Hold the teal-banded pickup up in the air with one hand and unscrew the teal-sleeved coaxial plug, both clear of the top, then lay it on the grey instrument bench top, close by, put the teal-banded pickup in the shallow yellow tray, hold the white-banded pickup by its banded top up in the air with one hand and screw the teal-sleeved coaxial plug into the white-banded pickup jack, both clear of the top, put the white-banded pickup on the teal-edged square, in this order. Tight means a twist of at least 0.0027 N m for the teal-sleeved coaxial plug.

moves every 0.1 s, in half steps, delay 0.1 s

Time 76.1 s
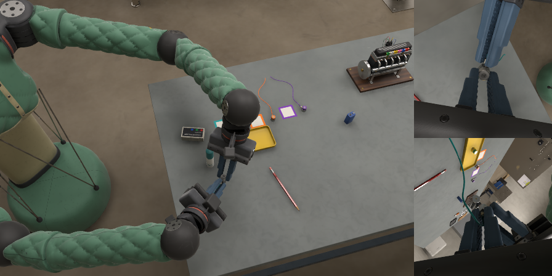C558 R505722354542540581441445558006e359735319 L507723358481591462410500544014e464721483

hold
R496496503491492483500
R496496501474474447500
R496496499457460417500e520502523
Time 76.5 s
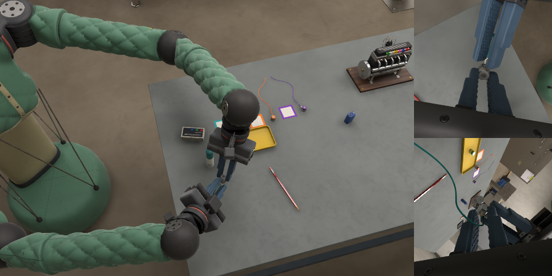C558 R505722354542540581442443559014e359734319 L507723358481591463410500544014e464721483

R496496501452456408500
R496496499452454406500e532530550
R496498501454454410500
R496500503455456412500
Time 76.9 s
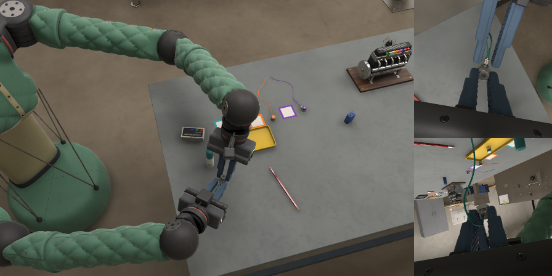C558 R505722354543540581410511542014e361738322 L507723358482591463410500544014e464721483

R496494499454458410500
R496496501455458412500
R496496501452456410500
R496498501453456412500
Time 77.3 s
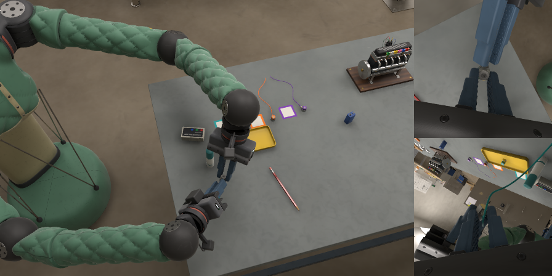C558 R505722354543540581432573500014e362742326 L507723358481591463410500544014e464721483

R496498501455456412500
R498496500455456412500
R498496500455456412500
R496494501454456410500e514486514
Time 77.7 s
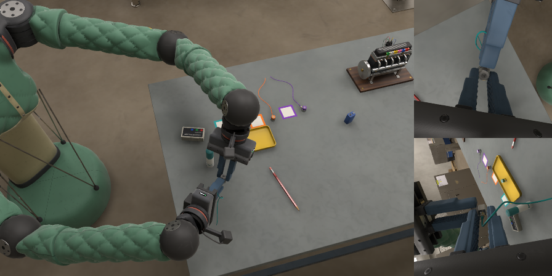C558 R505722354542540581495590458014e363744328 L507723358481591463410500544014e464721483

R496496501454456410500
R496494499452456410500
R496496501452456410500
R496496501454456410500
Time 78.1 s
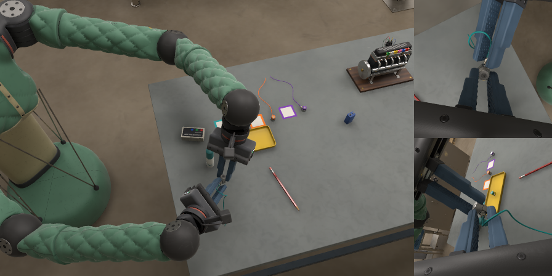C558 R505722354542540581568545442014e364744329 L507723358481591463410500544014e464720483

R496496499457458413493e512490512
R496496499469472438500
R496496499486488472500
hold
